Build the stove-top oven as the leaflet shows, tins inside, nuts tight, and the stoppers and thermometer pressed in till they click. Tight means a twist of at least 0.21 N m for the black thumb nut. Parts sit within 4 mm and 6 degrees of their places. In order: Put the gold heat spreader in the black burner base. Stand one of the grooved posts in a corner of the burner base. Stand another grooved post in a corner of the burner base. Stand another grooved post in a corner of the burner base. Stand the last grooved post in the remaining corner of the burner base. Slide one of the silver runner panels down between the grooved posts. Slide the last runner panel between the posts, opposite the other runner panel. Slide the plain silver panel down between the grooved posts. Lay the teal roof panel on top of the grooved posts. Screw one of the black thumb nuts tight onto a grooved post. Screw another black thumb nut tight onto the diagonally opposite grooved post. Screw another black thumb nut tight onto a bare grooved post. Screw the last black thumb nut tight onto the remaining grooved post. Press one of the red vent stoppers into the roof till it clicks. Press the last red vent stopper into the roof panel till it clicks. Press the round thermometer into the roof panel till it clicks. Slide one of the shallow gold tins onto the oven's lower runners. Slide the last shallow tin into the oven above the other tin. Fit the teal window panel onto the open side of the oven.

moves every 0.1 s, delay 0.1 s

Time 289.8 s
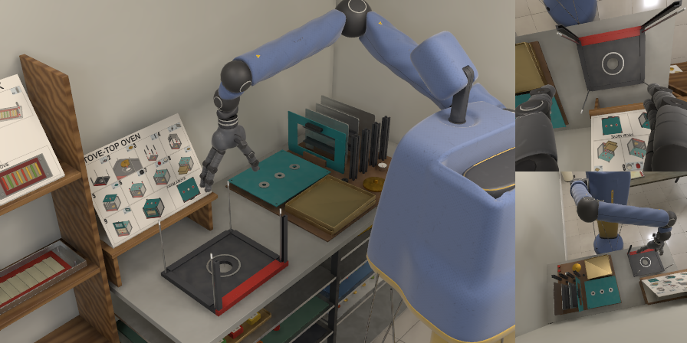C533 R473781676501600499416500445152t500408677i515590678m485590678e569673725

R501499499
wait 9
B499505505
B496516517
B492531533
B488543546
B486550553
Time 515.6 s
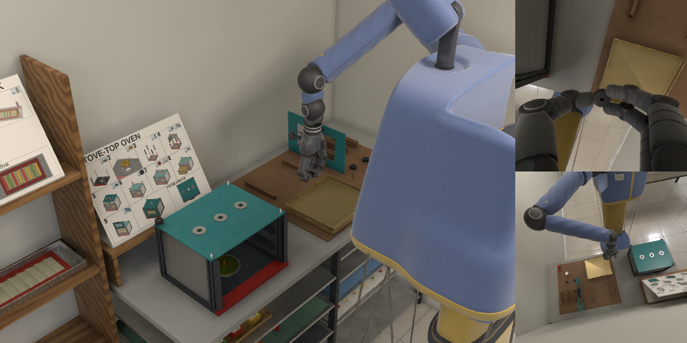C533 R537810714500600501545500589013t500479658i515516660m485514660e616675769

R467476441499459500500
R467476441499459499500
R469478443500460500500
R469482446500462500500e445486474
R475494455499468500500e455494477
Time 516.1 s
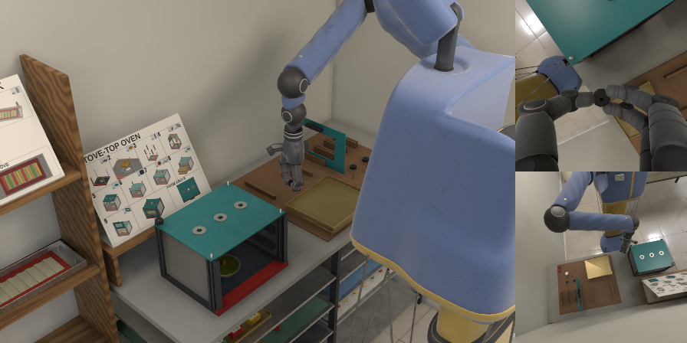C533 R520798684500600500472500596013t500479658i515516660m485514660e583665758

R481511466499476500500
R489523479499485500500
R496526490
R499519497
R501509498500500501500
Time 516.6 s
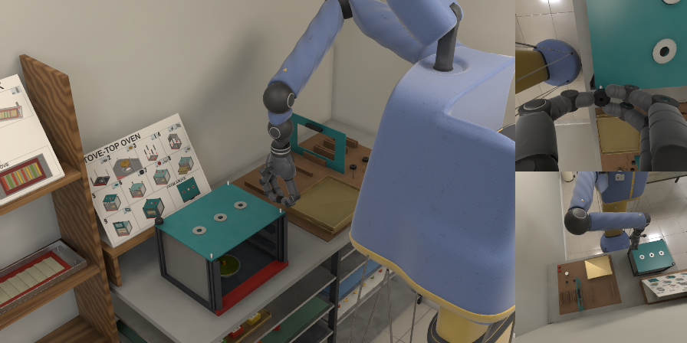C533 R512804669500600499438501578013t500479658i515516660m485514660e565668749

R500501498
hold
hold
Rt500511495m500493496
hold
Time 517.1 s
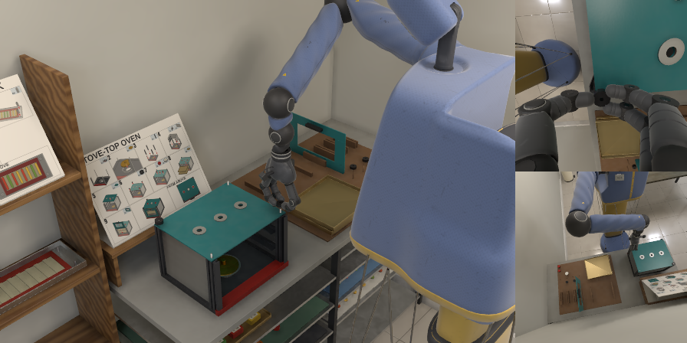C533 R512807669500600499438500578013t500479658i515516660m485514660e564670749

hold
hold
hold
R501499498
hold
hold
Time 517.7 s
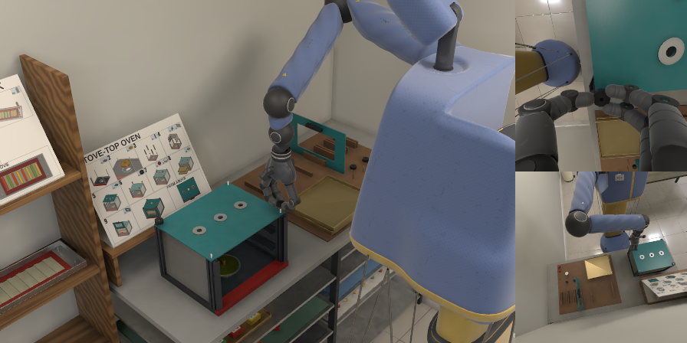C533 R512807669499600499438500578013t500479658i515516660m485514659e564670749

hold
R500500498500500498500
R499501498500500496500
R499502498
R499503499
R501504499t500512494i500487492
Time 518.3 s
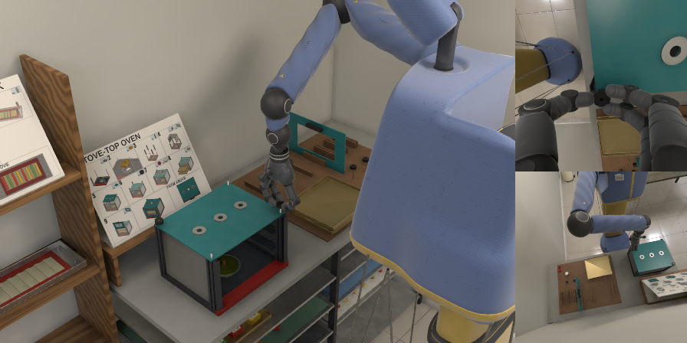C533 R512808669503600499438503578013t500479658i515516660m485514659e563670748

R501505499
R500507498
R500507498
R500504498
hold
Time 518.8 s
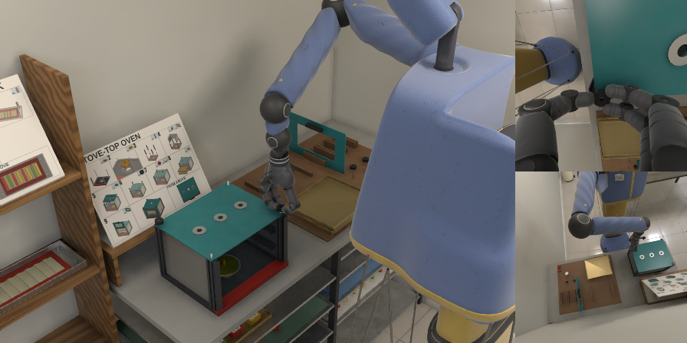C533 R512811669503600499438503578013t500479658i515516659m485513659e562673748

hold
R500499498500515500500t500513494i500486492m500492497
R500499498500531501500e507507505
R500499497501542501500
R500499497501547500500
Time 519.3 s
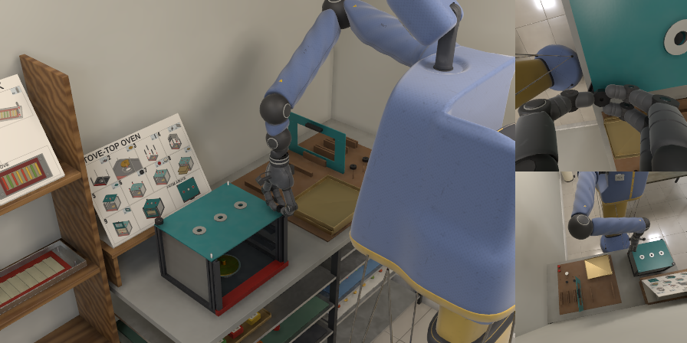C533 R512812669502600498456503590013t500479658i515515659m485514659e563675749

R499500497501549500500
R499499497501549501500e505510504
R499499497501549501500
R498500498501550500500
R498499498501551500500
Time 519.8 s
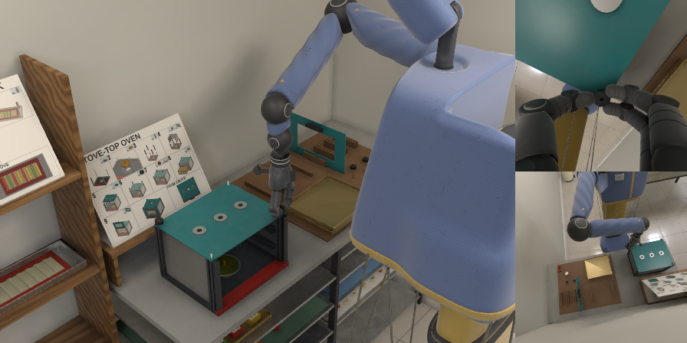C533 R512812668501600499540501592013t500479658i515516659m485514660e565680751

R498499499501551500500t500511494
R498499500500551500500e505511504
R498499500500551500500
R499499500501551500500
R499499501501551499500e504510503
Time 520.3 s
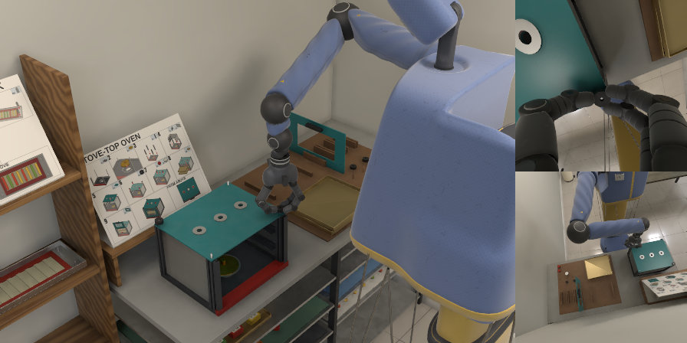C533 R511812669501600498597500524013t500479658i515516659m485514660e567686752

R499499501500550499500
R499499501500550500500
R500499501501550500500e505507503
R501499501501549500500
R501499501500549499500
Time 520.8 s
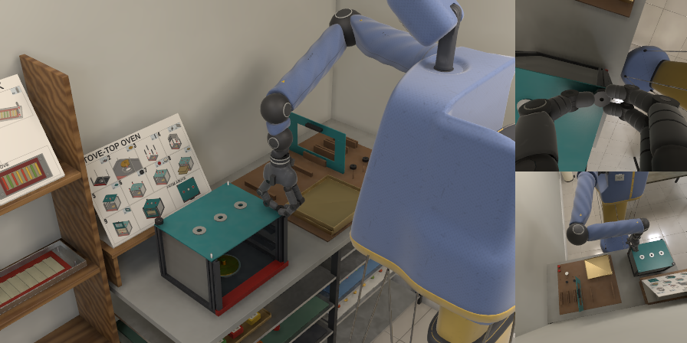C533 R511812669500600498578499438013t500479658i515516659m485514660e569691753

R501499501500549499500
R502499501500549499500
R502499500501548500500e503501501
R502499500501548500500e497485499
R502499500500548500500e499488499
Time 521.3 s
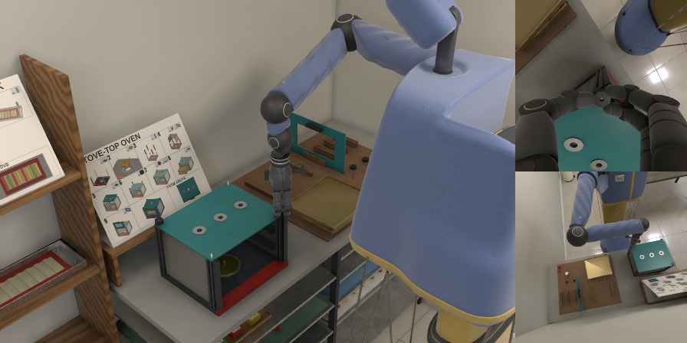C533 R511812669500600499502499400013t500479658i515516659m485514660e570695754

R503499499500548500500
R503499499500549499500t500513494i500486491
R503499499500549499500e504508502
R503499498500549500500
R503499497500548500500e500489500
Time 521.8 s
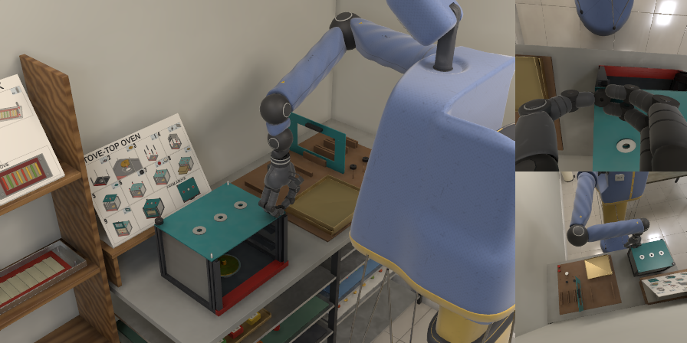C533 R512812669501600499424500435013t500479658i515516659m485514660e570694754

R503499497500546500500t500511494e498487499
R502499496500544500500e498489499
R502499496500542500500
R502498497500535500500t500513494i500485491m500490496e497488499
R502498497500520500500
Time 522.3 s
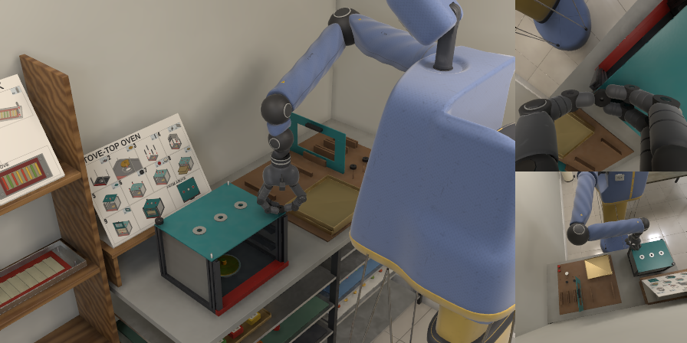C533 R512812669501600500401501511013t500480658i515516659m485514660e568691753

Rt500512494
Rm500491496
hold
Rt500508496i500490494m500494497
Rt500502499i500497499m500498499
R501498497t500499500i500501500m500501500
Rt500497500i500502500m500502500
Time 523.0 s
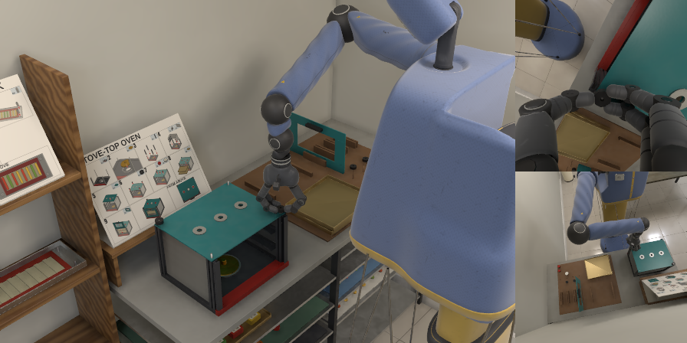C533 R512812669501600500404501529015t500479658i515517660m485515660e567687752

R501498498500500500500t500496500i500502500m500503500
Rt500495500i500504499m500506500
R500499498t500497500i500505500m500508500
Rt500499500i500505500m500508500
Ri500503500m500504500
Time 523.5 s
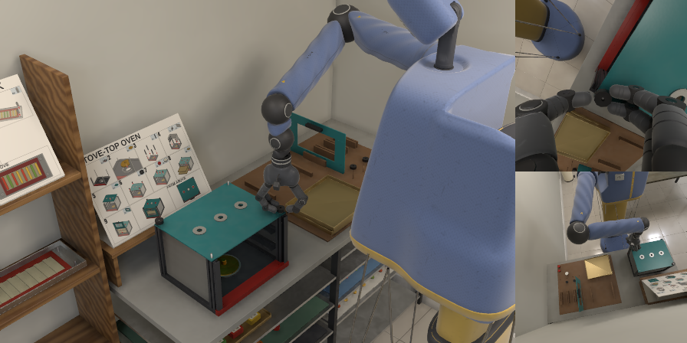C533 R513812669501600499404501529026t500474658i515523660m485523660e567687752

Ri500501500m500500499
Rm500499500
R500498498
R500497498500495500500m500499500
R500496499500482500500
R500496499500469500500e501492500
R500497499500458500500e500488500
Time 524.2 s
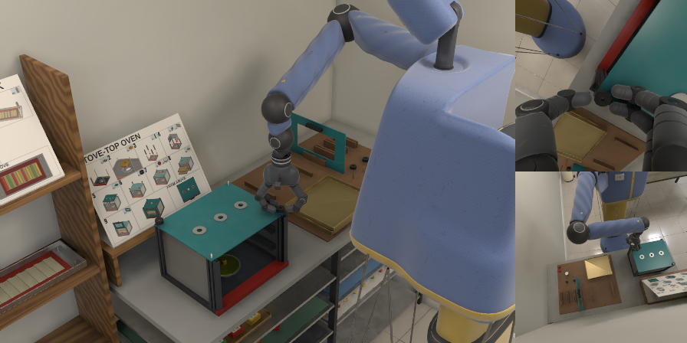C533 R512811669501600499402501518028t500474658i515525660m485524660e567687752

R500498499500453500500
R500498501500451500500
R501501500500451500500e501492500
R499498500500451501500
R499498499500451500500
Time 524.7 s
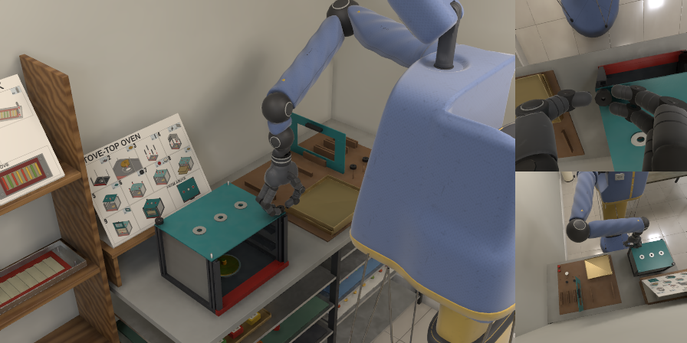C533 R513811669501600499420500440028t500474658i515525660m485524660e566681752

R499498499500451500500e500492499
R499499499500451500500
R499499499500451500500e499491498
R499498499500451500500
R499499498500451500500e497490497
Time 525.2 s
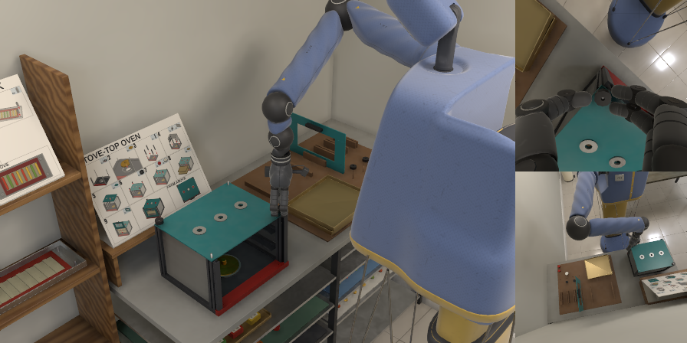C533 R512811670501600499496499400028t500474658i515525660m485524660e565676750

R499499498500451500500
R498499498500451500500e497488497
R499499498500451500500
R500499498500450500500e498488498
R500499497500449500500
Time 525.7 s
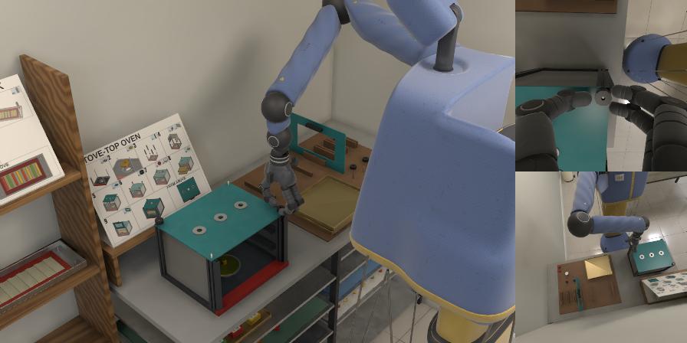C533 R511811669501600499575499434028t500474658i515525660m485524660e562670748

R499498497500449501500e497488496
R500499497500449500500
R501498498500449500500e497488495
R500498497499449500500
R500499497499449500500e497489496
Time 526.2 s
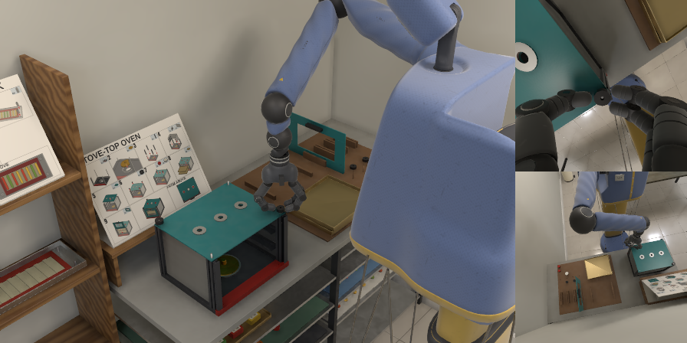C533 R511810669501600499598499520028t500474658i515525660m485524660e559664745

R500499497500449500500
R501499498500449500500e494487492
R501499498500448500500
R501499498500448501500
R502499498500449501500e498489496
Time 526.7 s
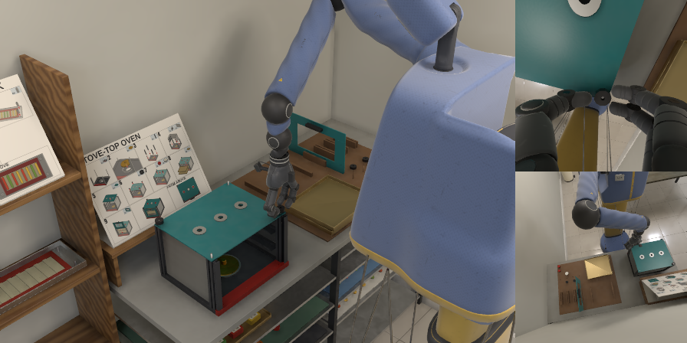C533 R511811668502600499542500591028t500474658i515525660m485524660e556657740

R502501499500451500500e498495497
R501501499500456500500e504509505
R500501498500465500500
R501499499500481500500
hold
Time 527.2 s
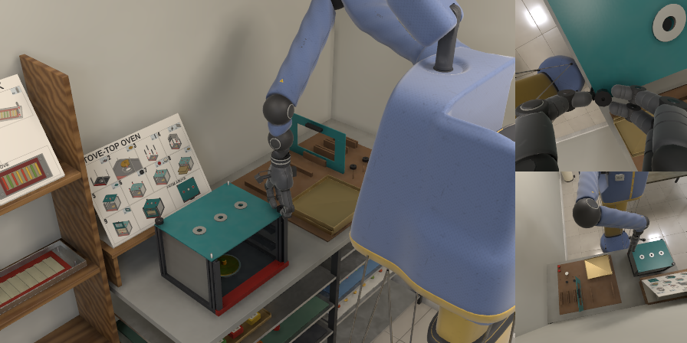C533 R512811668501600500463501593028t500474658i515525660m485524660e556656740

hold
Rt500501500i500499500m500498500
Rt500510500i500490500m500495500
hold
Rt500504500i500495500m500495500
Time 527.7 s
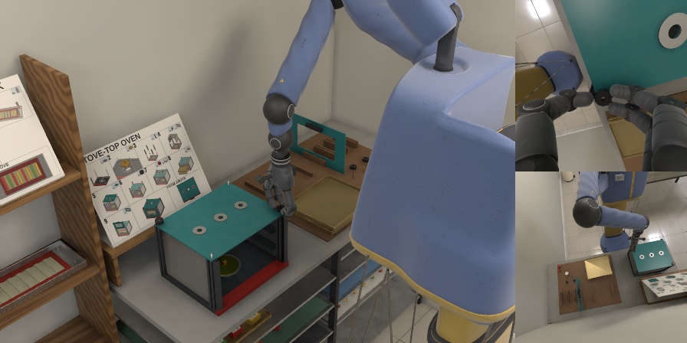C533 R512811668501600500458501591019t500479659i515520660m485521660e555656740

Rt500497500i500501500m500495500
R500500499t500498499i500498499m500499500
Rt500507495i500492496m500495497
Rt500513493i500488495m500491495
Rt500513493i500488494m500491495
R500499498500510500500i500487494m500490495
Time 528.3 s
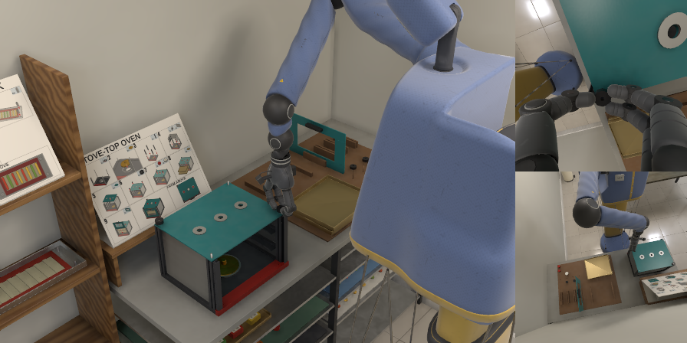C533 R512811668501600500458501591016t500480658i515519660m485518660e556656740

R500499498500525500500t500512494
R499499498500538500500m500489495
R499499498500546500500t500514493i500485493m500488494
R499499498500550500500t500516491i500483492m500486493
R499499499499552500500t500517490i500483491m500485492e508515508
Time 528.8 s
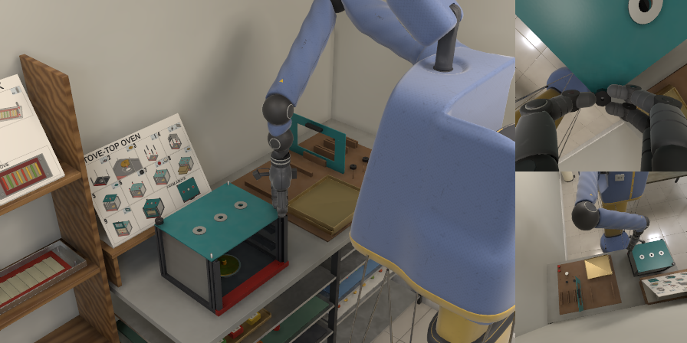C533 R512811668501600500505500600015t500481658i515519660m485518660e557660742

R499499499499552500500
R499499499500551500500
R499499499500551500500
R499499500500551500500e508513508
R499499500500551500500
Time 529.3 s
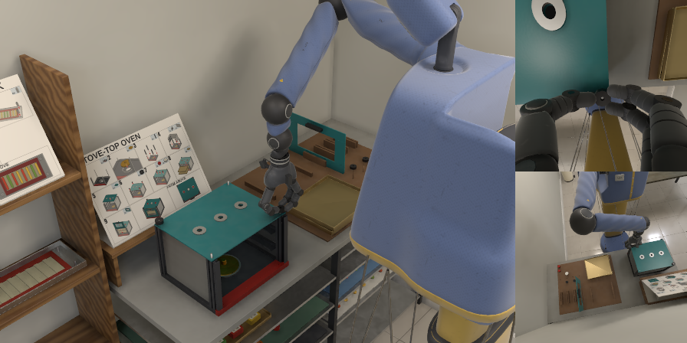C533 R511811668501600499583499556015t500481658i515518661m485518660e560667746

R499499500500551500500
R500499500500552500500e510512509
R500499500500552501500
R500499500500551501500
R501499500500551500500e509513506
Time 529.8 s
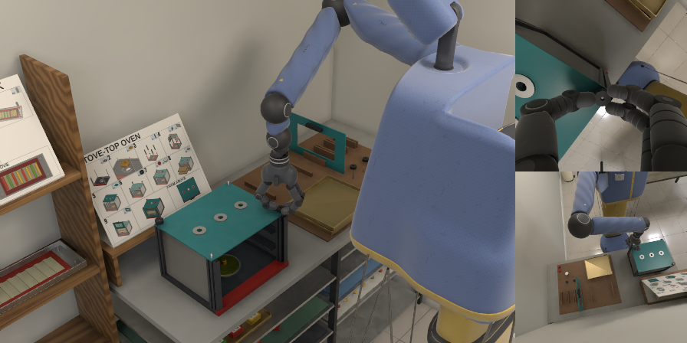C533 R511811669501600499594499467015t500481658i515519661m485518660e563673749

R501499500500550500500
R501499500501549500500
R501499500501549500500e505510504
R502499500501549500500
R502499499501549500500t500516491i500482490m500484490
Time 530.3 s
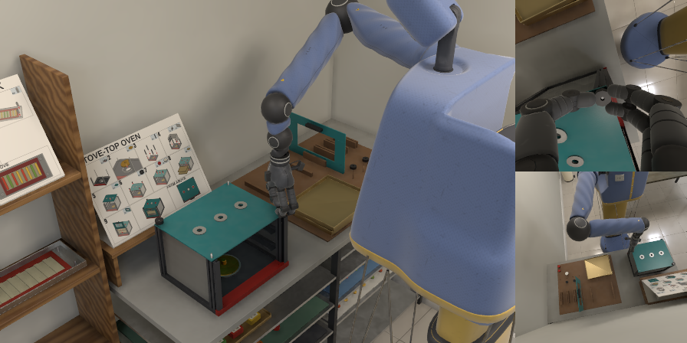C533 R512811669501600499532498405015t500481658i515519661m485518660e566679751

R502499499501549500500e505510504
R502499499501549500500
R502499498501549500500
R502499498500549500500e504510503
R502499498500548500500
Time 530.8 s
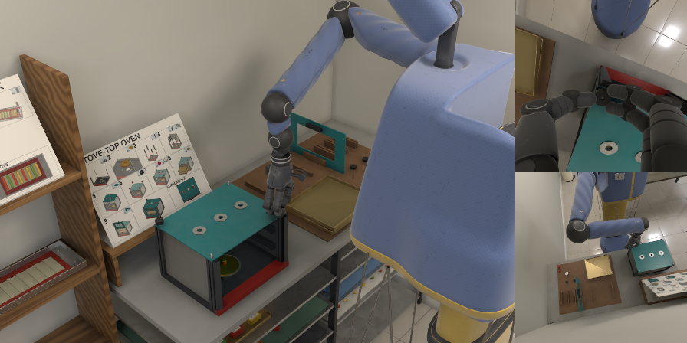C533 R512811669500600499447499415015t500481658i515519661m485518660e568685753

R501499497501548499500
R501499497501549499500e501510501
R501499497501549500500
R501499497500545500500
R501499497500540499500
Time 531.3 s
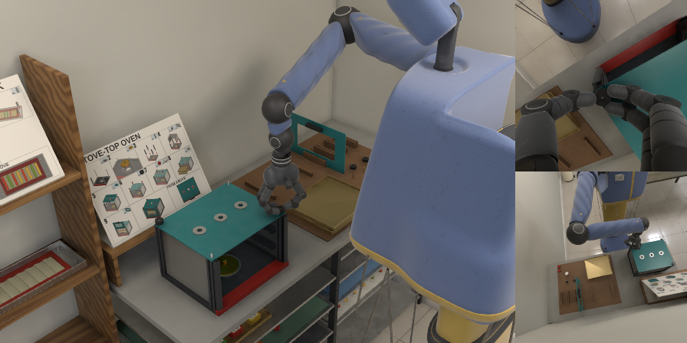C533 R512811669500600500401500488015t500481658i515519661m485518660e569690753

R501499497500527499500
R501499497501512499500
Re493473496
Re494472497
Re495473497
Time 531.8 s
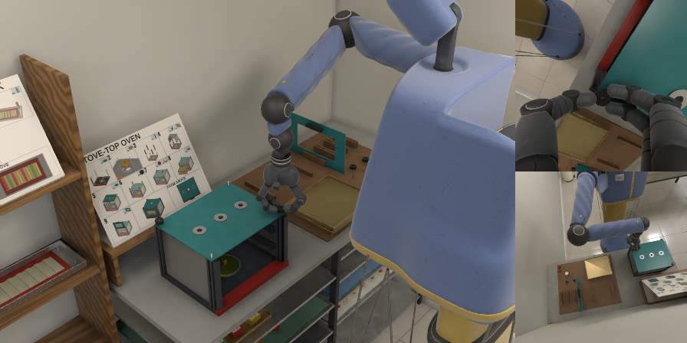C533 R512811669501600500404501528015t500481658i515519661m485518660e569692753

Re495473497
Rt500514493i500484491m500486491e494473497
Rt500506497i500492496m500493496e494472497
Rt500499500i500500501m500501500e494472497
Rt500498500i500502500m500502500e494472497
R500499498t500497500i500503500m500503500
Rt500496500i500504500m500504500e495472497
Rt500496500i500505500m500505500e495472497
Ri500503499m500503500e495472497
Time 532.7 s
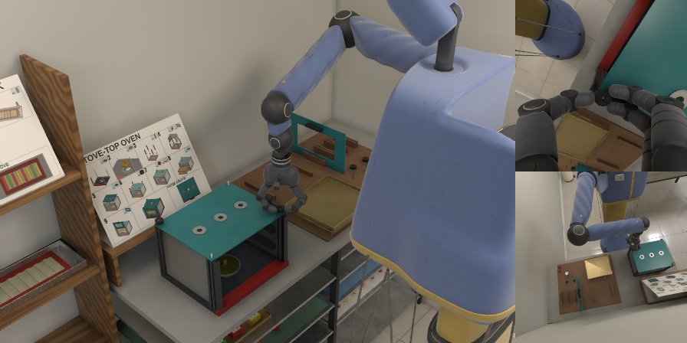C533 R513811669501600500404501528021t500478658i515522661m485521660e569692753

Re496472498
Ri500500499e496472498
Re496473498
R500498498
Re496472498
R500497499500490500500e496471498
R500497499500475500500
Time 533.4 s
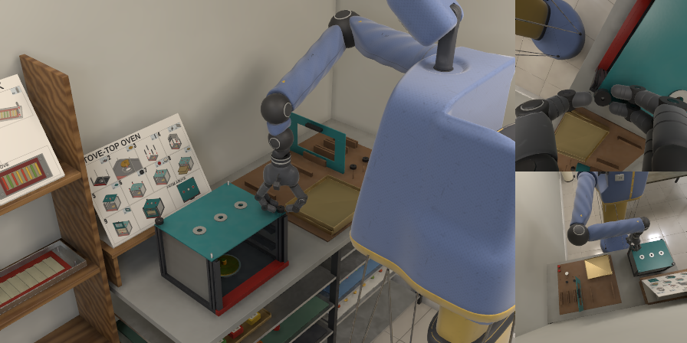C533 R512811669501600500404501527027t500475658i515524660m485524661e568692753

R500496499500462500500e498478499
R501498499499455500500e503491501
R500499501500452500500
R501501500500451500500e502494501
R499497500500451500500
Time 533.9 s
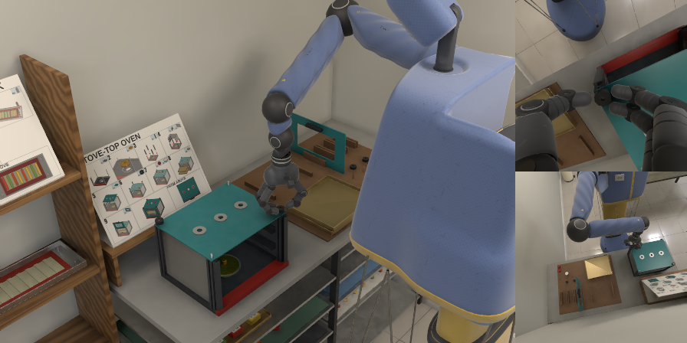C533 R513811669501600500407501463027t500475658i515524660m485524661e566682751

R499499499500451500500e500488500
R499500499500451500500
R499498499500451500500
R499499499500451500500e500491499
R499498499500451500500
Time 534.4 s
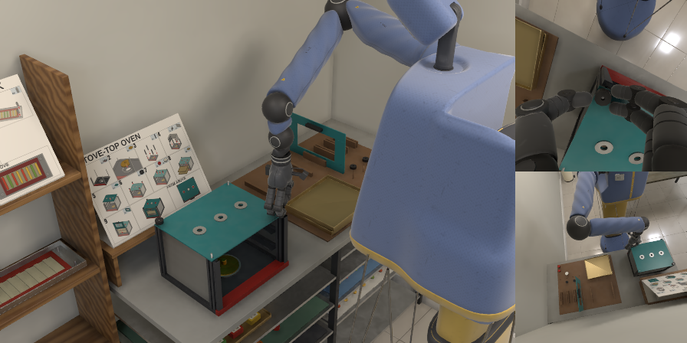C533 R512811669501600500471500404027t500475658i515524660m485524661e565676750

R499499498500451500500e499489499
R499499498500451500500
R498498498500451500500e498489498
R499499498500451500500
R499499498500451500500e497488496
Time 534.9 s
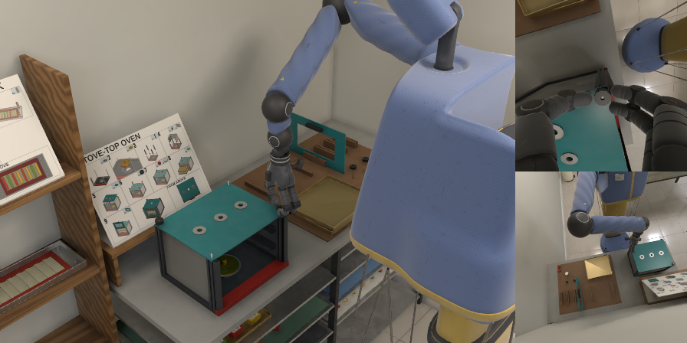C533 R511811669501600499556499417027t500475658i515524660m485524661e562670748

R500499498500450500500
R500498497500449500500e497488496
R500498497500448500500
R500499497500449500500e495488494
R500499498500449500500
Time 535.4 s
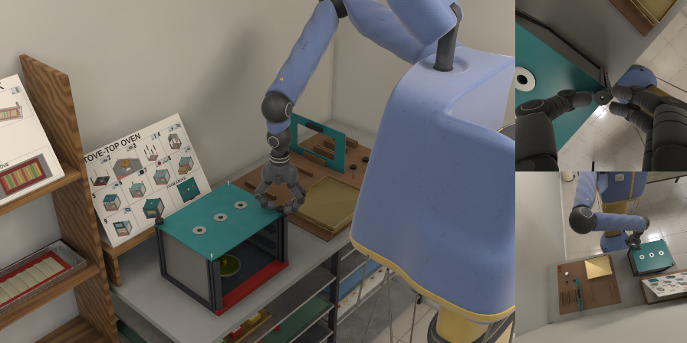C533 R511810669501600499600499493027t500475658i515524660m485524661e560664745

R500499497499449500500e497488495
R501499497499449500500
R501499498500449500500
R501499498500449500500e495488493
R501498498500449500500
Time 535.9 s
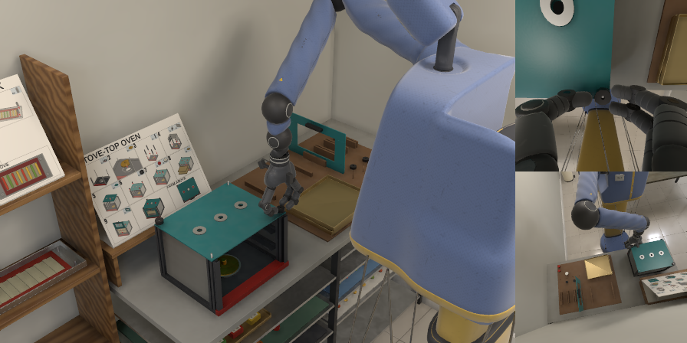C533 R511811668501600499565500576027t500475658i515524660m485524661e557658741

R501499498500449500500e496487494
R502500498500449500500
R501500498499453500500e504504505
R501501499499459500500e507511509
R501501500500473500500
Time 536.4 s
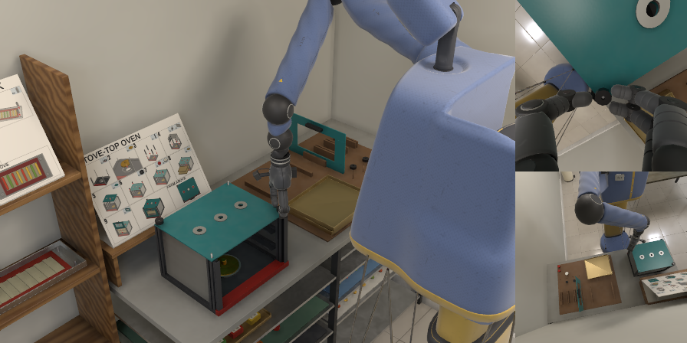C533 R512811668501600500481501598027t500475658i515524660m485524661e554653738

R500499499500488501500
hold
R500499498500500500500
Rt500502500i500498500m500498499
R500499498t500505500i500495500m500494499
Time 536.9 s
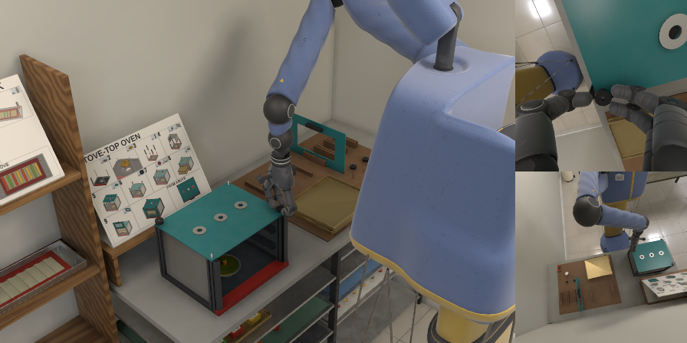C533 R512811668501600499457501590027t500475658i515524660m485524661e555654739

Rm500495500
Ri500495500m500495500
Rt500503500i500499500m500501500
R500499498t500499500m500499500
Rt500506497i500493497m500493497
Rt500512492i500487493m500487493
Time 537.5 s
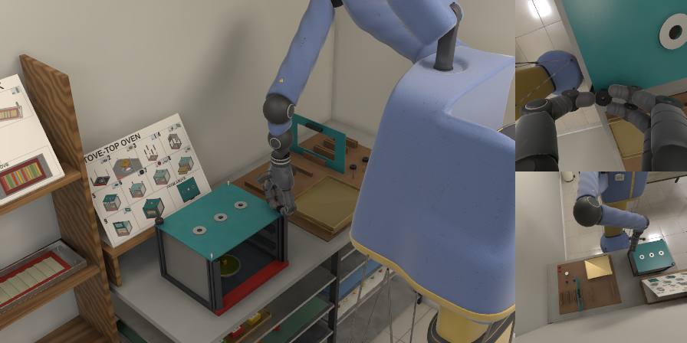C533 R512811668501600499457501590018t500479658i515520660m485520660e555654739

Rt500516490i500484492m500484492
R500499497500511500500i500485492
R500499497500525500500t500517491i500483492m500483492
R499499498500538500500
R499499498500547500500i500483491m500483491
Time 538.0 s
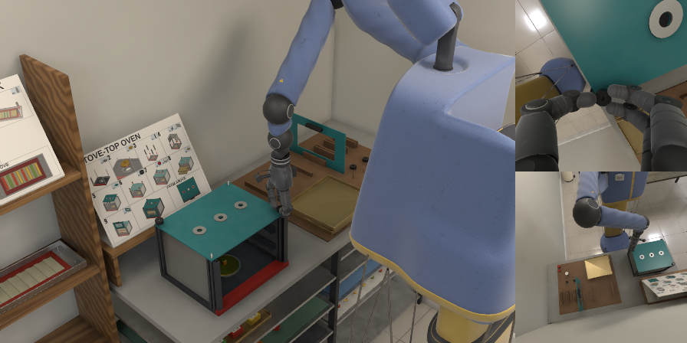C533 R512811668501600499479501598015t500481658i515519660m485519660e555656740

R499499498500551499500t500516490e506514508
R499499498500552499500
R499499498501552500500
R499499499501551500500e508515509
R499499499500551500500
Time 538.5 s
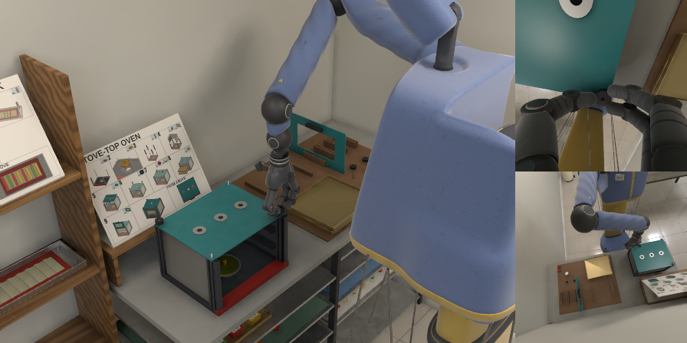C533 R511811668501600499565500576015t500481658i515519661m485519661e558662744

R499499499500551500500e508513508
R500499499500552500500
R500499499500552500500
R500499499500551500500e508513507
R500499499501551500500
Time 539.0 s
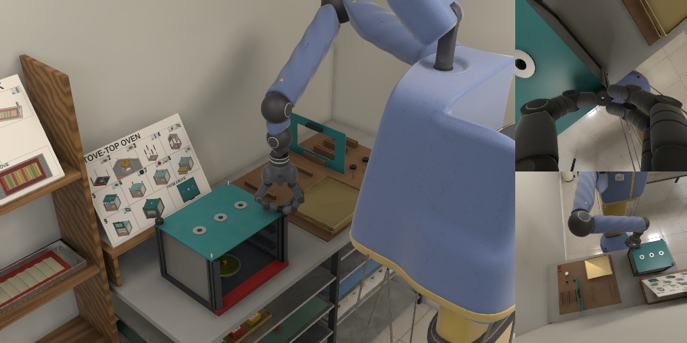C533 R511811669501600498600499494015t500481658i515519661m485519661e562670747

R500499499501551500500
R501499499500551500500e508514506
R501499499500550500500
R501499499500549500500e506512504
R501499498500549500500
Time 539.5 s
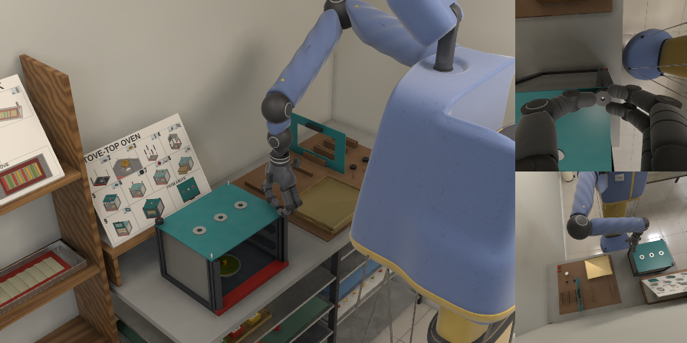C533 R511811669500600499556499417015t500481658i515519661m485519661e564675750

R501499498500549500500e506510505
R501499498500549500500
R501499498500549499500
R501499498500549499500e505512503
R501499497501549500500
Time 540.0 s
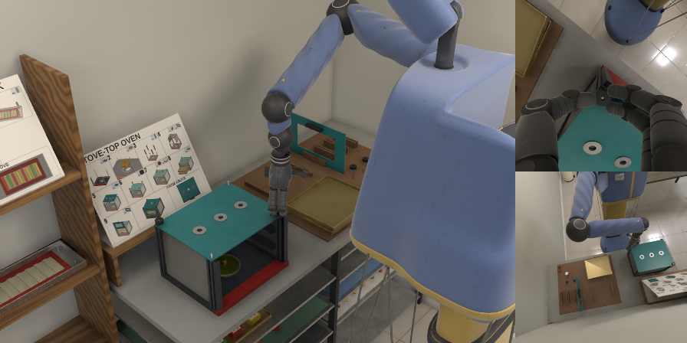C533 R512811669501600499471499404015t500481658i515519661m485518661e566681752

R501499497501549500500
R501499497500549500500e504510502
R501499497500549500500
R501499497500548500500
R500499497500549499500e503510502
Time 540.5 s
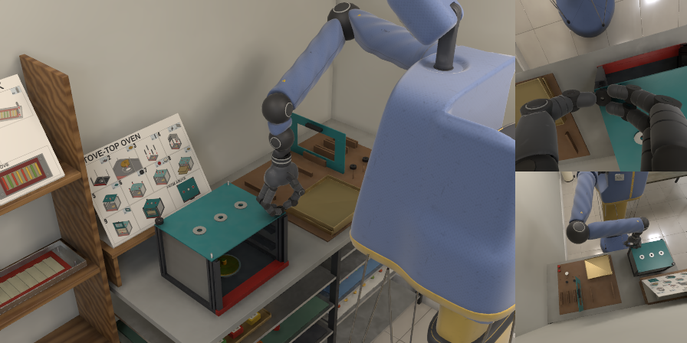C533 R512811669500600500408500462015t500481658i515519661m485518661e568686752

R500499496500546499500
R500499496500540500500
R500499497500527500500
hold
hold
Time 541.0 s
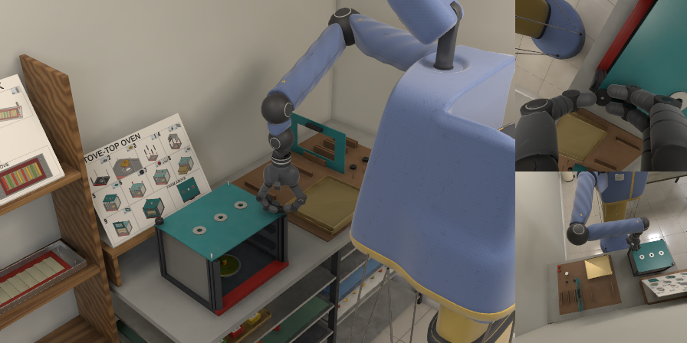C533 R512811669501600499404501527015t500481658i515519661m485518661e568690753

R500499497500500500500
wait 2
Rt500515492i500485491m500484491
Rt500507497i500493497m500493497
Rt500499500i500501500m500501500
R500498498t500498500i500502500m500502500
Rt500497500i500503500m500503500e493474496
R500499498t500496500i500504500m500504500
